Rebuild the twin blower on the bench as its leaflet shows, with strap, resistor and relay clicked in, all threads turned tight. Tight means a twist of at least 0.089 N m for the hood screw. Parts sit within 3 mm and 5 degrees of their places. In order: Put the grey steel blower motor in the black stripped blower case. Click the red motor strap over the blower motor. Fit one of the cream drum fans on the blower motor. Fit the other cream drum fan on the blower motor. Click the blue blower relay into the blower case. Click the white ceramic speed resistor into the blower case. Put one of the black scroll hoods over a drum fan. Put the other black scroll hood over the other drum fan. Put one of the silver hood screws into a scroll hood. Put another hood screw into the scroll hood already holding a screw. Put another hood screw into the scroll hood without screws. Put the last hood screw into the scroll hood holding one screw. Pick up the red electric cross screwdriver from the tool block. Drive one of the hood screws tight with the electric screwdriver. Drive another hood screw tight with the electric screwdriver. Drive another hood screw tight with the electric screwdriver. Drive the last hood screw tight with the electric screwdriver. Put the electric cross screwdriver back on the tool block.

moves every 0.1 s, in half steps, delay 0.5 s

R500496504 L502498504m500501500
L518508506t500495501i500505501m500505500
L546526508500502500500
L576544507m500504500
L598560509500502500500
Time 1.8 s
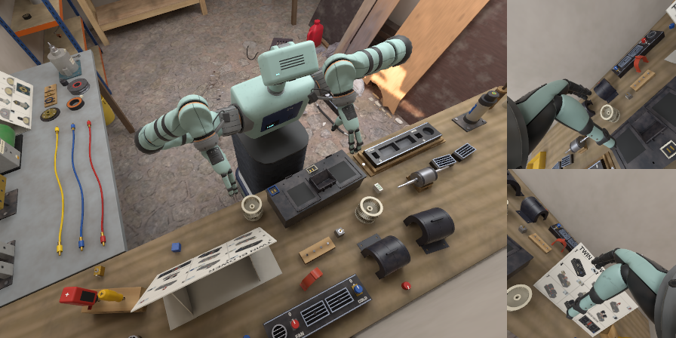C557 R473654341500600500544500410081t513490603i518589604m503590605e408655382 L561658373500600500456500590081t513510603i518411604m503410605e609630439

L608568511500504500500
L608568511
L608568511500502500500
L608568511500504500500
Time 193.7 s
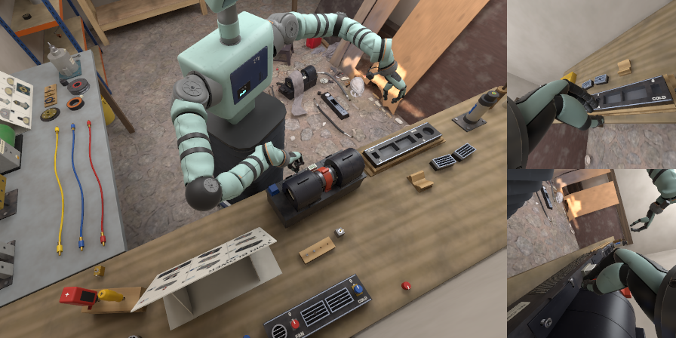C557 R531713382527594481575492565000t513534604i515542605m505537557e462639323 L626687443500600500414500551016t512475605i518447605m503447605e583654525

R498492500510506512500
R498492500510506512500
R498490500508508512500
R498492500506506510500
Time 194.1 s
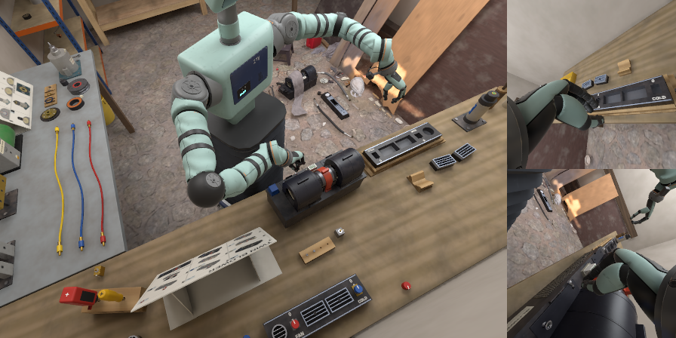C557 R531711383516598487580495559000t512534604i514542605m505537557e465634323 L626687443500600500414500551016t512475605i518447605m503447605e583654525

hold
Rt500503499i501498499
hold
hold
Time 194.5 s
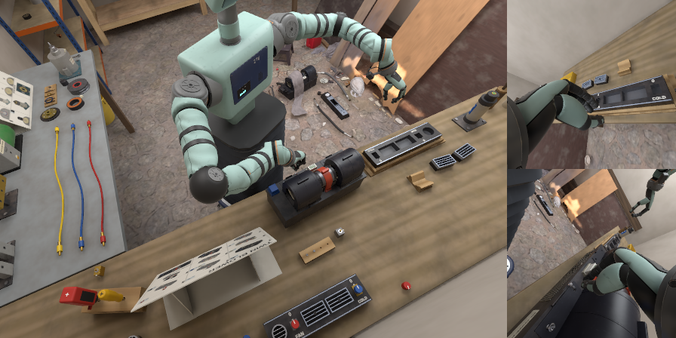C557 R530710383506600494584499555000t512534604i514542605m505537557e467629324 L626687443500600500414500551016t512475605i518447605m503447605e583654525

hold
Rt500503499i500501500m500500501
R498496502500502500500
Rm500500502
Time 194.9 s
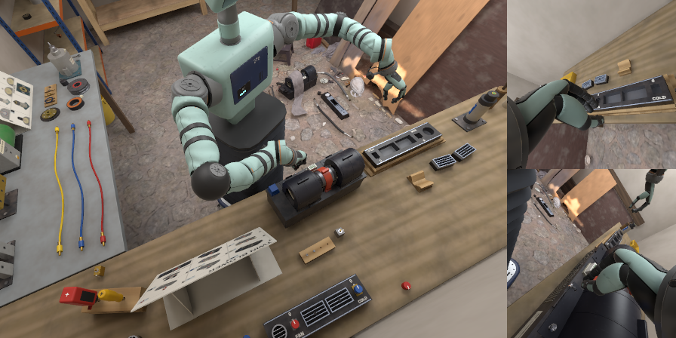C557 R530709383502600496585500553000t512533604i515542605m505537557e468628324 L626687443500600500414500551016t512475605i518447605m503447605e583654525

hold
hold
hold
hold
hold
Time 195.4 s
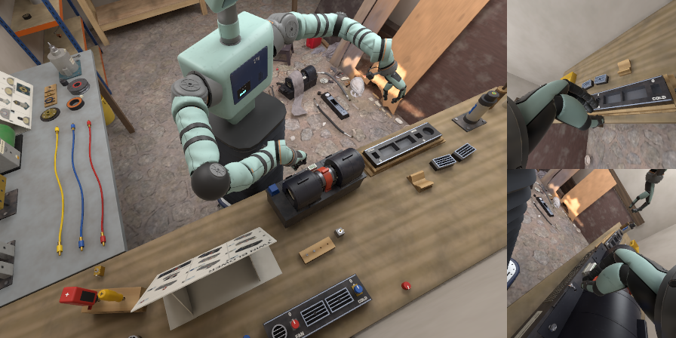C557 R530709383502600495585500552000t512532604i515541605m505537558e468628324 L626687443500600500414500551016t512475605i518447605m503447605e583654525

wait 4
Rt500503499i500502501
Rt500495501i499513503
Rt500481502i498526503m500500501
Rt500464501i498541499m500500502
Rt500461498i499537496m500500503
hold
Ri500512496
hold
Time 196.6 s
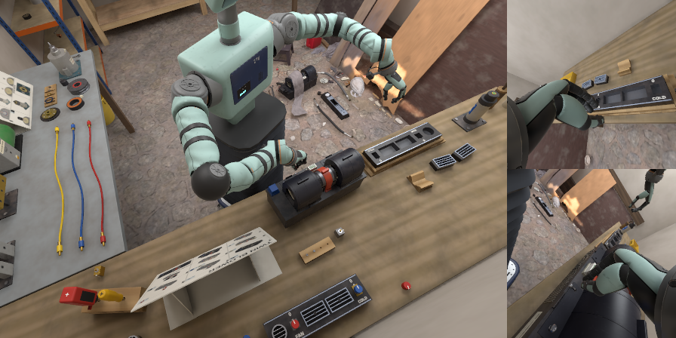C557 R530709383502600496585500552000t512532604i515544606m505537559e468628324 L626687443500600500414500551016t512475605i518447605m503447605e583654525

hold
hold
Ri500503499
Rt500505501i499498500
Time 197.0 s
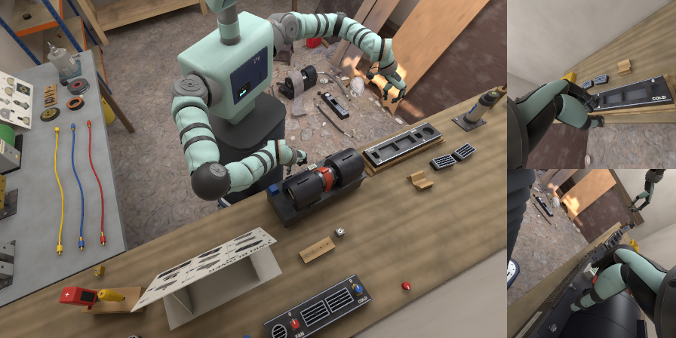C557 R530709383502600496585500552055t512494604i513585605m505537562e468628324 L626687443500600500414500551016t512475605i518447605m503447605e583654525

Rt500510500i499493499
Rt501514496i500488493
Rt500514489i500489490
Rt500512488i500490487
Rt500510491i500490492
Rt501510496i501490496
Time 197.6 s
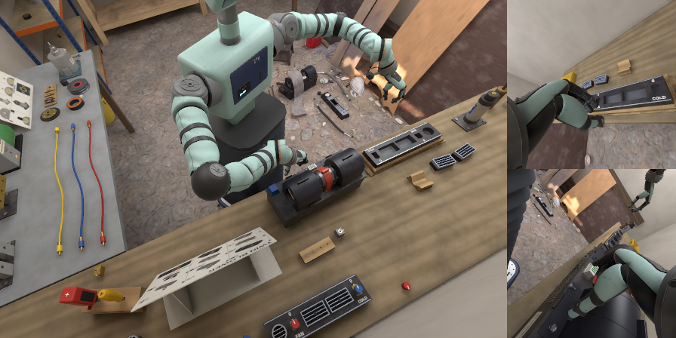C557 R530709383502600496585500552057t512491603i513585605m505537563e468628324 L626687443500600500414500551016t512475605i518447605m503447605e583654525

Rt501509498i501491499
Rt502511499i502489500
Rt501509500i500495500
Rt501506500i501495500
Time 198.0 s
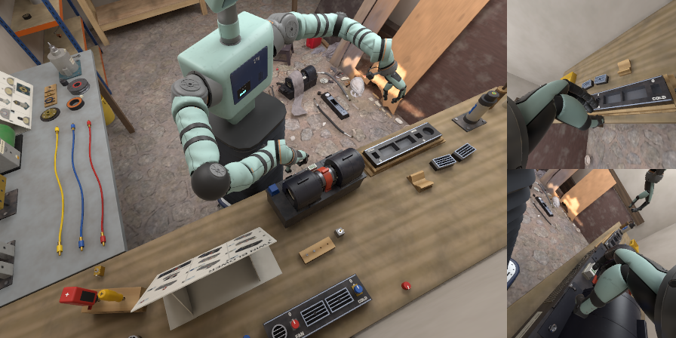C557 R530709383502600496585500552032t513509593i513569594m505537563e468628324 L626687443500600500414500551016t512475605i518447605m503447605e583654525

Rt500502500i500499500
Rt499497499i501494498m500500499
Rt500497500i500498500m500499500
Rt500500499i500499500
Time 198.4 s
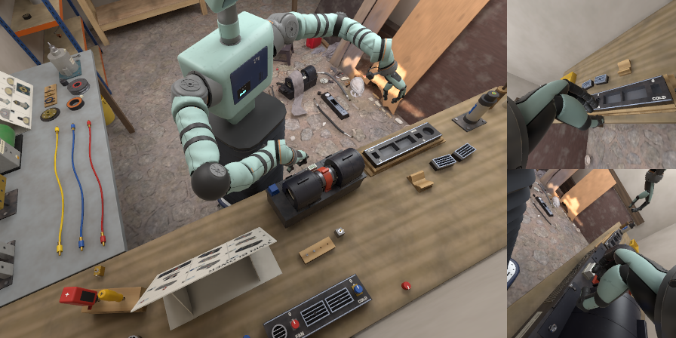C557 R530709383502600496585500552014t514520591i514557592m505537563e468628324 L626687443500600500414500551016t512475605i518447605m503447605e583654525

Rt501507498i501495498m500500499
Rt501502500i500501500m500501500
Rt500503499i500498499
Rt500499501i499503501m500500501
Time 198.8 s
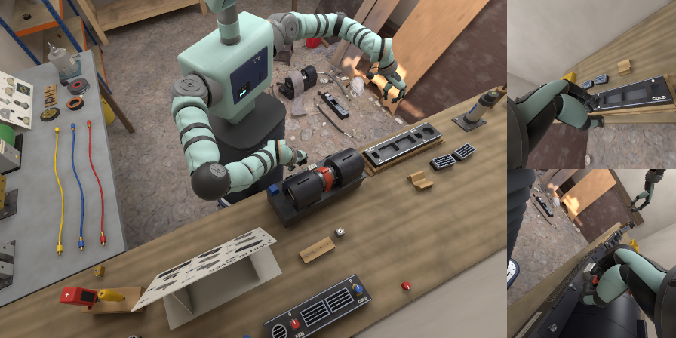C557 R530709383502600496585500552009t514524591i515554591m505537562e468628324 L626687443500600500414500551016t512475605i518447605m503447605e583654525

hold
hold
hold
hold
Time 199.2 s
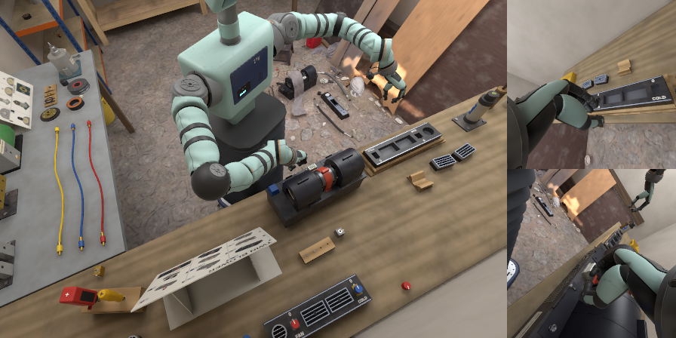C557 R530709383502600496585500552005t515526589i515550590m505537562e468628324 L626687443500600500414500551016t512475605i518447605m503447605e583654525

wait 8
R498502500
R498510498500498500500
R498512498
R498512498
R498512498498498498500
R498512498
R498512498
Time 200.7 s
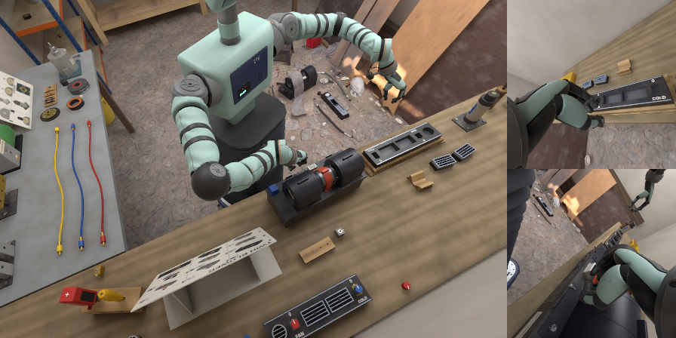C557 R531710383502600496585500553007t515525590i515553591m505537563e469629324 L626687443500600500414500551016t512475605i518447605m503447605e583654525

R500514498
R500512498
R498510498
R498506500
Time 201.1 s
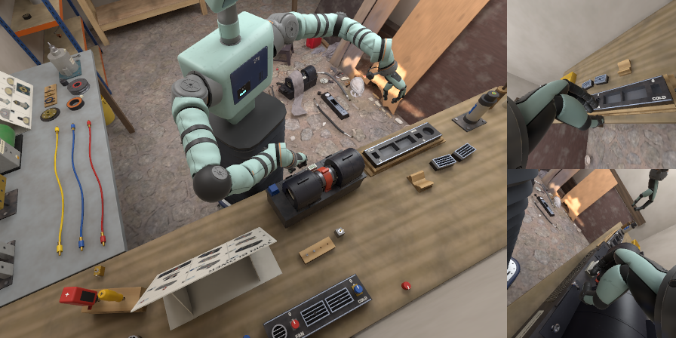C557 R531713382503600495584500554007t515525590i515553591m505537563e469632324 L626687443500600500414500551016t512475605i518447605m503447605e583654525

R498502500498498498500e506498502
hold
R496498500500500500500
hold
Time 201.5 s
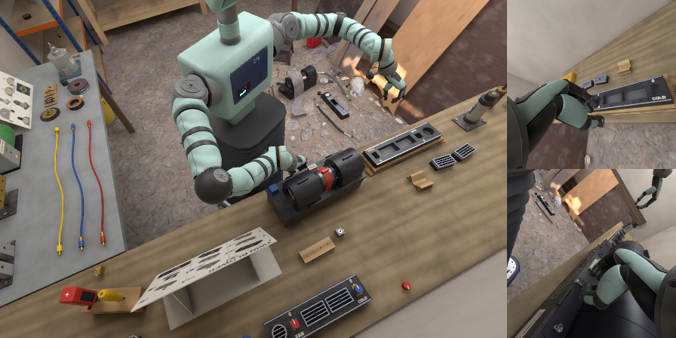C557 R531716382503600495584500554007t515525590i515553591m505537563e469634324 L626687443500600500414500551016t512475605i518447605m503447605e583654525

hold
R498502500500498500500
R498510500500494500500
R498512500500492500500
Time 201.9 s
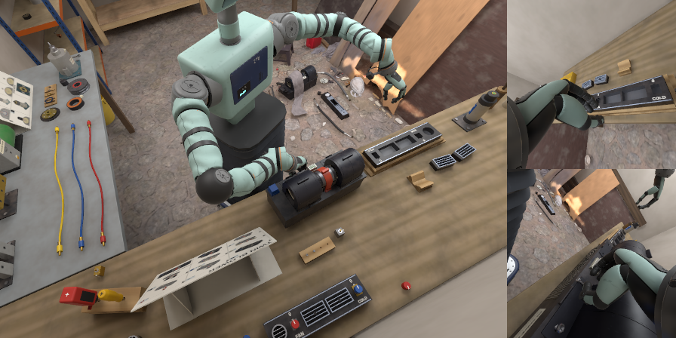C557 R531718382504600494584500555007t515525590i515553591m505537563e469634325 L626687443500600500414500551016t512475605i518447605m503447605e583654525

R500512498500494500500
R500510500
R498508500
R496504500
hold
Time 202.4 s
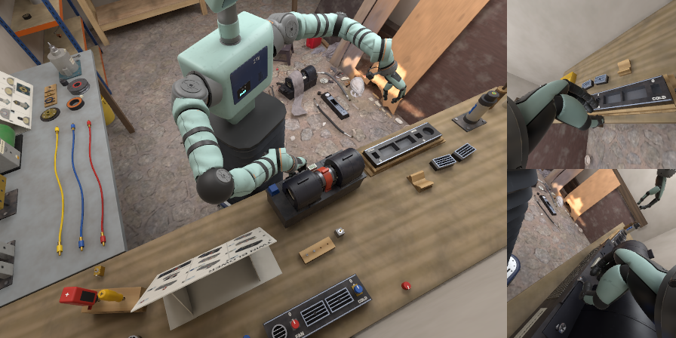C557 R531719382503600494582500557007t515525590i515553591m505537563e470635325 L626687443500600500414500551016t512475605i518447605m503447605e583654525

hold
hold
R498498500
hold
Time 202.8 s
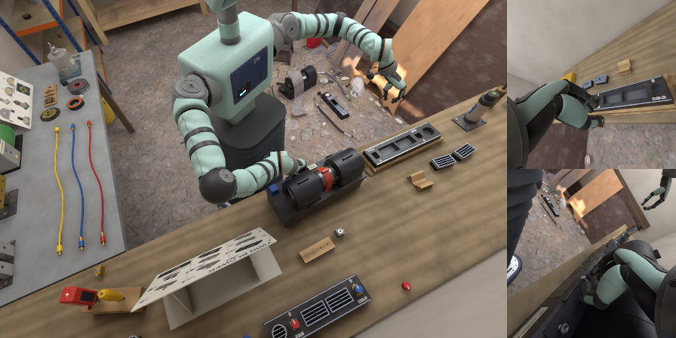C557 R531722382503600495581500558007t515525590i515553591m505537563e471636325 L626687443500600500414500551016t512475605i518447605m503447605e583654525

hold
R496500500
R496502498
R496502498
R498502500
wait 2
Ri500501501
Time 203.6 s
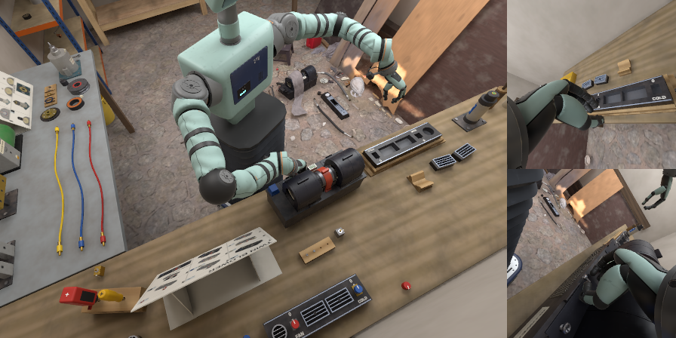C557 R531722382503600495581500558007t515525590i515553591m505537563e471636325 L626687443500600500414500551016t512475605i518447605m503447605e583654525

hold
hold
Rt500505500i500496501
hold
Ri500496501
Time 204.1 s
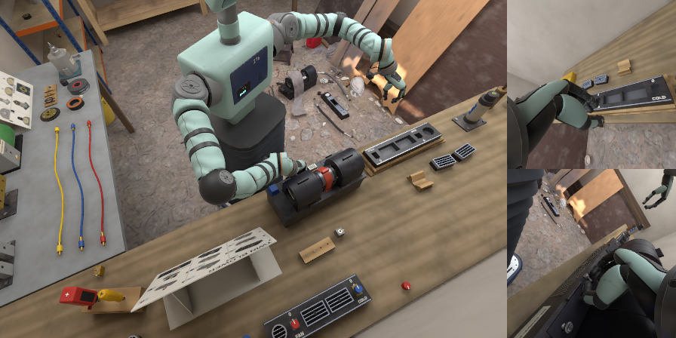C557 R531723381503600495581500558007t515525590i515553591m505537563e471637325 L626687443500600500414500551016t512475605i518447605m503447605e583654525

Rt500503500i501496500
Ri501496500
Rt500502500i500496501
Rt500503500i500496501
Rt500504500i500497500
Rt500500499i499500500
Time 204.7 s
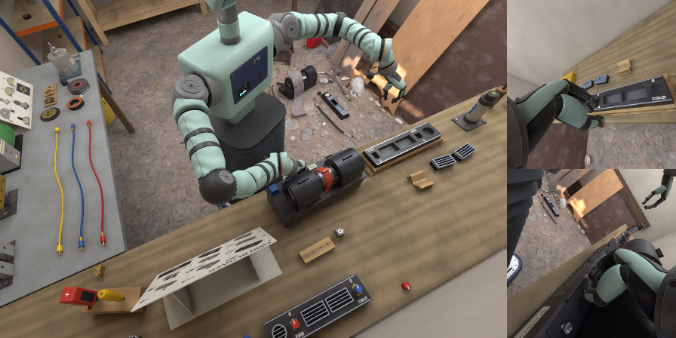C557 R531723382503600495581500558000t515530590i515549591m505537563e471637325 L626687443500600500414500551016t512475605i518447605m503447605e583654525

Rt500502498i500498498m500500499
Rt501503498i501497498m500500497
hold
Rm500500497
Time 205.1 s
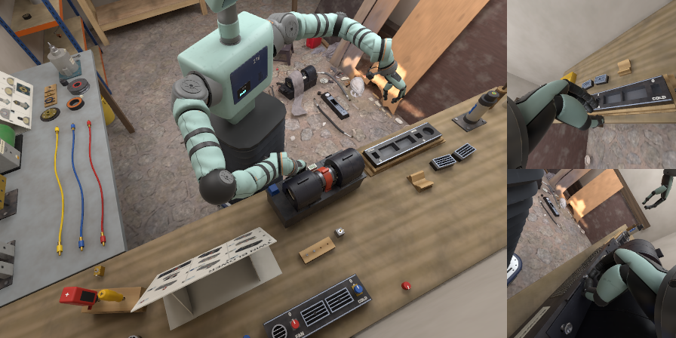C557 R531723382503600495581500558000t515532591i516544592m505537563e471637325 L626687443500600500414500551016t512475605i518447605m503447605e583654525

Rm500500497
hold
hold
Rm500500497
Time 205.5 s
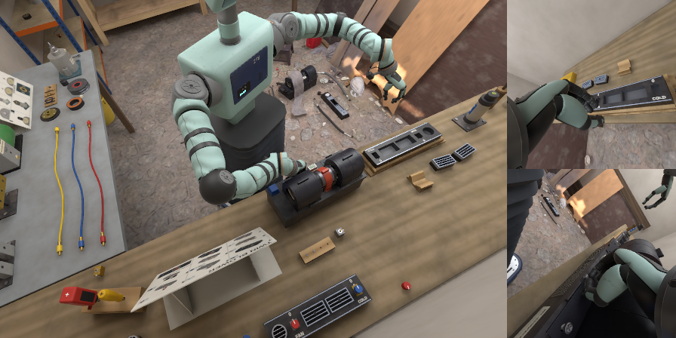C557 R531723382503600495581500558000t515532590i516545591m506537561e471637325 L626687443500600500414500551016t512475605i518447605m503447605e583654525

R498498502
hold
hold
hold
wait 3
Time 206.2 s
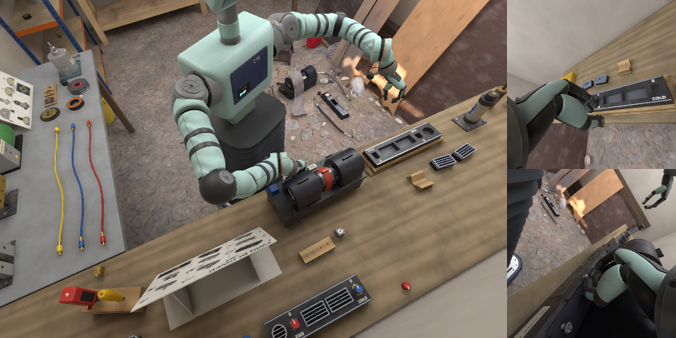C557 R531723382503600495581500558000t515532590i516544591m506537555e471637325 L626687443500600500414500551016t512475605i518447605m503447605e583654525

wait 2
R498498498
R500498498
R500494498
R498490500
R498486500
R498484500
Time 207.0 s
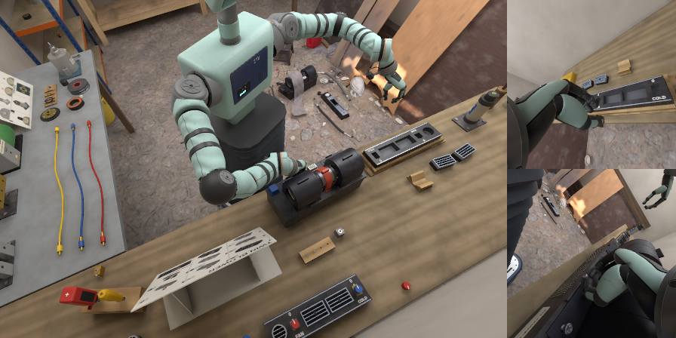C557 R531723382503600495581500558000t515532590i516544591m506537555e471637325 L626687443500600500414500551016t512475605i518447605m503447605e583654525

R498488500
hold
hold
hold
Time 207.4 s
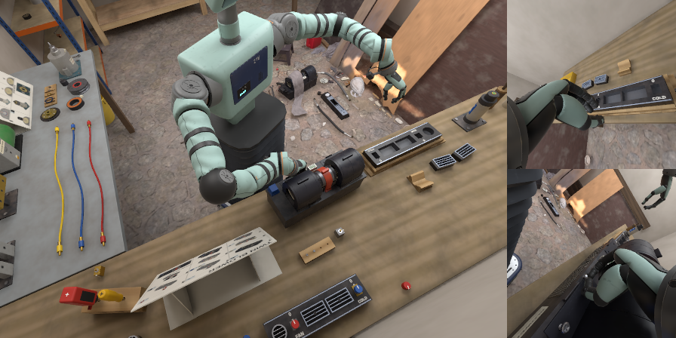C557 R532721381503600495581500558000t515532590i516544591m506537555e471635325 L626687443500600500414500551016t512475605i518447605m503447605e583654525

hold
R496480502
R496464502
R496456504
R496450502500504500500
R496444500502510500500
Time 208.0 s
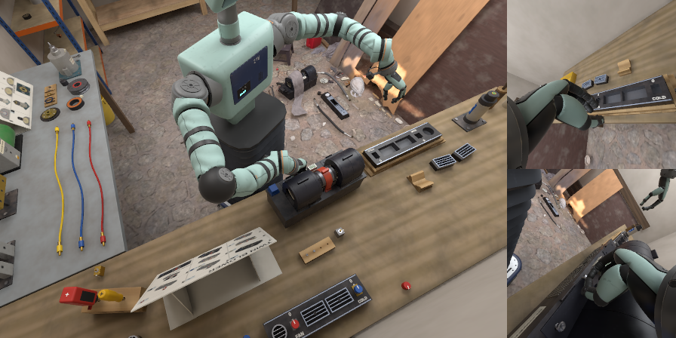C557 R532720381503600495581500558000t515532590i516544591m506537555e471634325 L626687443500600500414500551016t512475605i518447605m503447605e583654525

R496442498502516498500
R496444494502522498500
R496444492504526500500
R496446492504528500500
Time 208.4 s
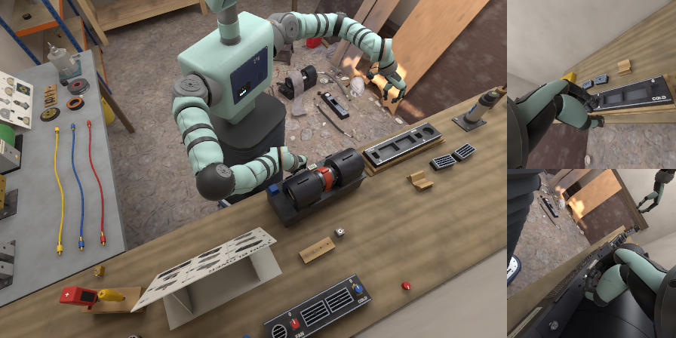C557 R531713382503600494582500558000t515532590i516544591m506537555e470627325 L626687443500600500414500551016t512475605i518447605m503447605e583654525

R498450490504528498500
R500456484504528498500
R500462480504528500500
R502468476504528500500e488476502
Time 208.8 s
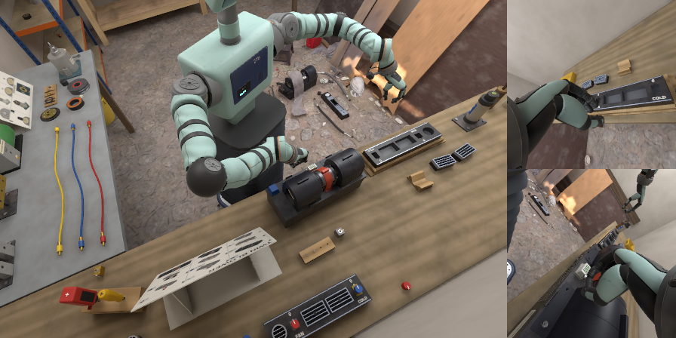C557 R531702381504600495588499548000t515532590i516544591m506537555e466622324 L626687443500600500414500551016t512475605i518447605m503447605e583654525

R504472470504530498500
R506478468504532498500
R506484462502532500500
R508490458502532500500
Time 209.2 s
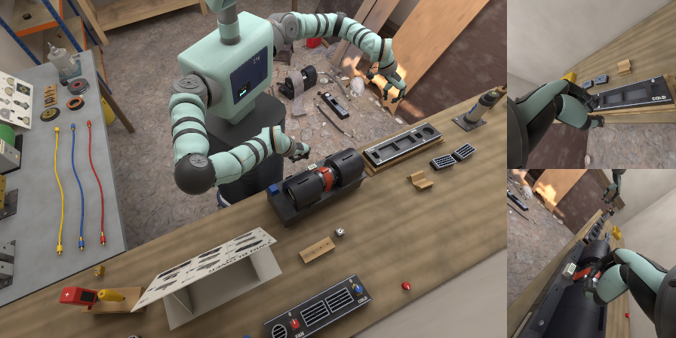C557 R531691378504600498597497525000t515532590i516544591m506537555e460617323 L626687443500600500414500551016t512475605i518447605m503447605e583654525

R510492456504534498500
R508494454504534498500
R508496452504532498500
R510496452504532498500
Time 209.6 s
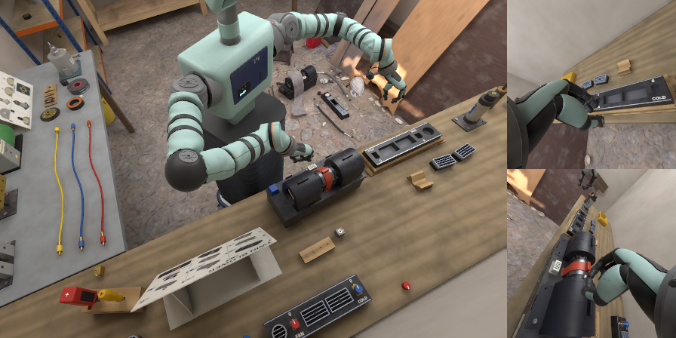C557 R533686371504600501600496502000t515532590i516544591m506537555e457614323 L626687443500600500414500551016t512475605i518447605m503447605e584654525

R510496452504534498500
R510496454502534500500
R510496454502534500500
R510494454504534498500
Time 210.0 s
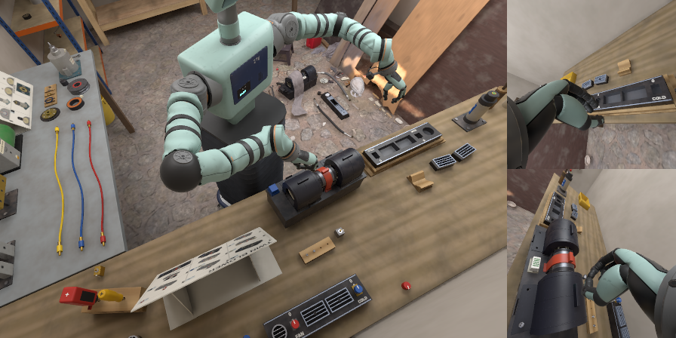C557 R535684361505600503597496477000t515532590i516544591m506537555e455614323 L626687443500600500414500551016t512475605i518447605m503447605e584654525

R510494454504532498500
R510496452504532498500
R510496452502534498500e512496502
R510496454502534498500e516492504
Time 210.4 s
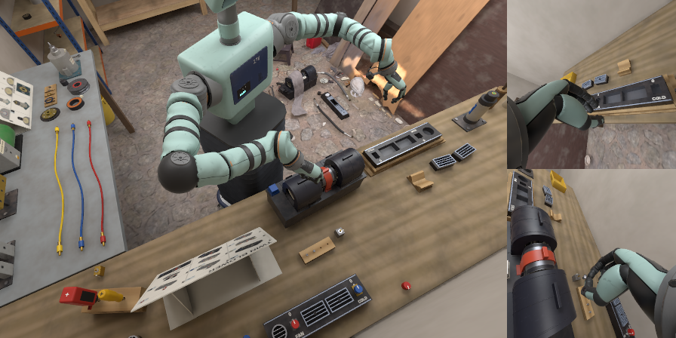C557 R537684352506600504590496456000t515532590i516544591m506537555e455614323 L626687443500600500414500551016t512475605i518447605m503447605e584654525

R510496454504534500500
R510496454504532500500
R508494454502532498500
R506496464502526498500
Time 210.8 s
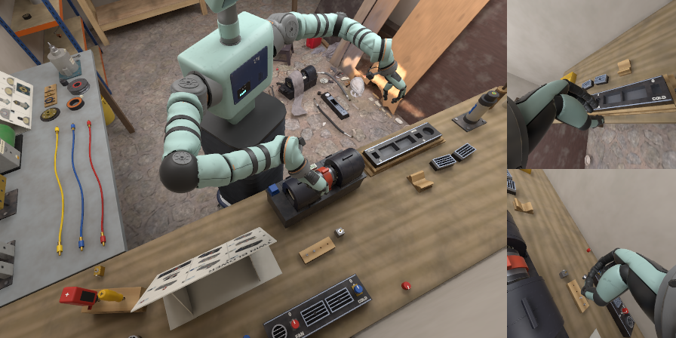C557 R540684341508599506576497435000t515532590i516544591m506537555e455614323 L626687443500600500414500551016t512475605i518447605m503447605e583654525

R504496474502518498500
R500496486500510500500
hold
hold
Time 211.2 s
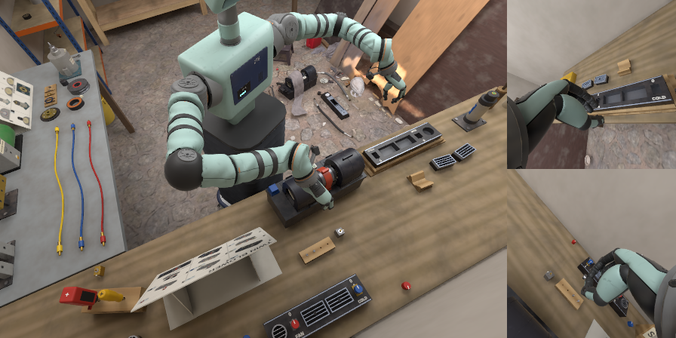C557 R543683331510599507556500417000t515532590i516544591m506537555e458613323 L626687443500600500414500551016t512475605i518447605m503447605e584654525

B500500501
B499501509
B498503525
B496505541
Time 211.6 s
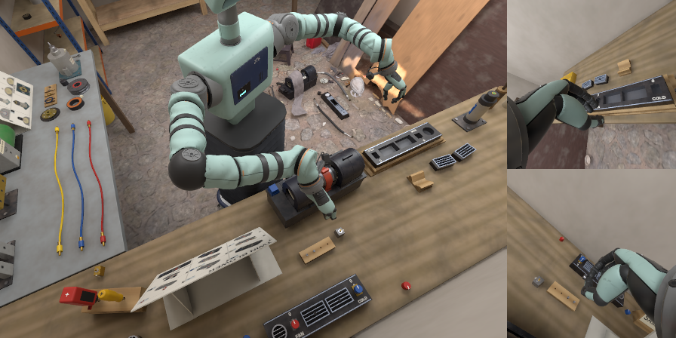C557 R544683325512599506543501410000t515532590i516544591m506537555e460613324 L626687443500600500414500551016t512475605i518447605m503447605e584654525

B495507554
B494508562
B494508564
B494507562
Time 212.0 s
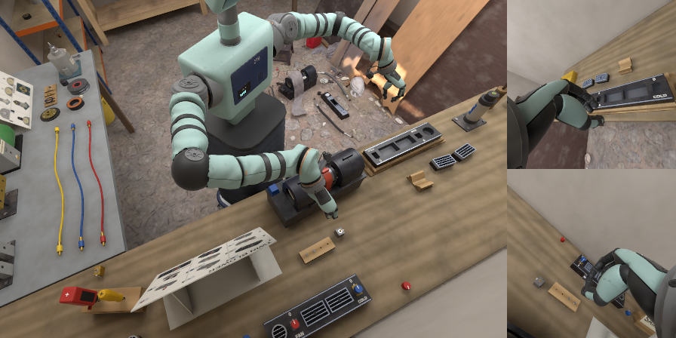C557 R548683327512599507547500412000t515532590i516544591m506537555e465613324 L626687448500600500412500548016t512475605i518447605m503447605e581654530

B495506554
B496505541
B498503524
hold
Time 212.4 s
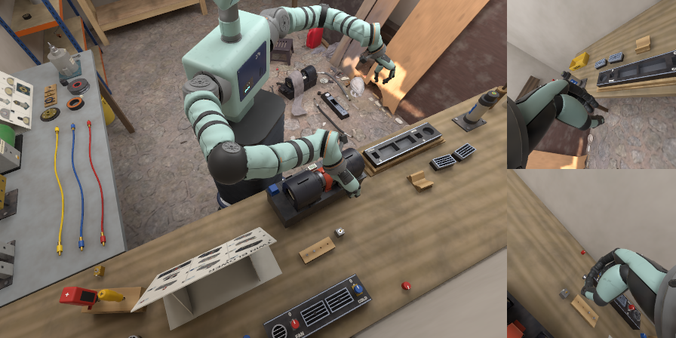C557 R566683344511599508560500420000t515532590i516544591m506537555e481613326 L625687476500600500406500534016t512475605i518447605m503447605e569654546

hold
hold
hold
hold
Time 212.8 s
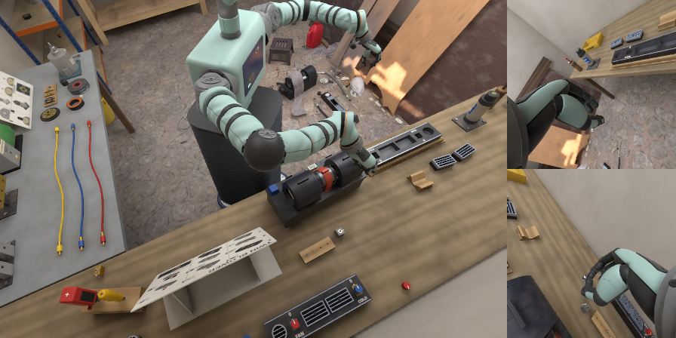C557 R580683362509599509571500429000t515532590i516544591m506537555e501613332 L619687500500600500402500520016t512475605i518447605m503447605e552654563

hold
hold
R498496498e500506500 L498494500e504504500
R498496498e498510498 L498494498e508508500
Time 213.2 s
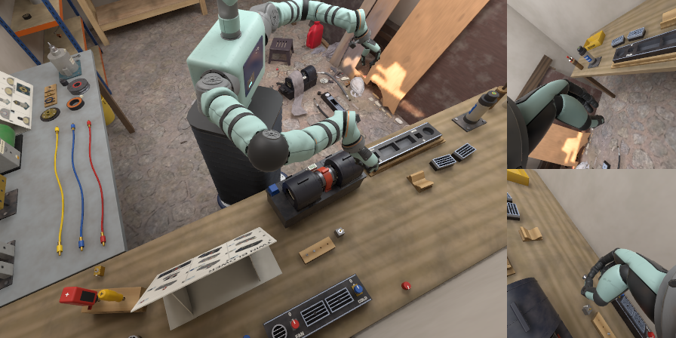C557 R581683362509599510571500430000t515532590i516544591m506537555e503613333 L619687501500600500402500519016t512475605i518447605m503447605e551654564

Re498514498 Le510510502
Re496514496 Le510510502
Re496518496 Le510512502
Re496520496 Le510512502
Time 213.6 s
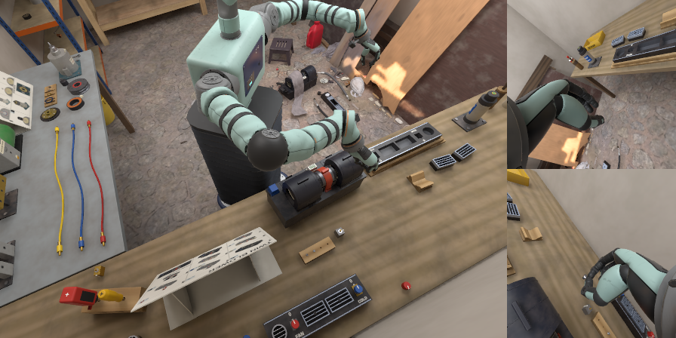C557 R581683362509599510571500430000t515532590i516544591m506537555e502614333 L619687501500600500402500519016t512475605i518447605m503447605e551654565

Re498520496 Le510510502
Re498518496 Le510508502
Re498520496 Le510510502
Re500520496 L498496500e510512502
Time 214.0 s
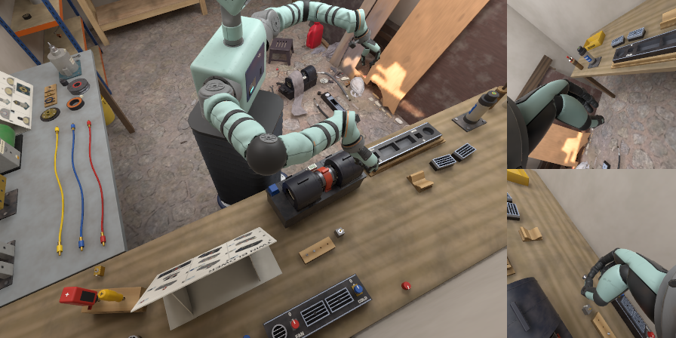C557 R581683362509599510571500430000t515532590i516544591m506537555e501617332 L619687501500600500402500519016t512475605i518447605m503447605e553656565

R498498500e500516498 L498498500e508510500
Re500510498
hold
hold
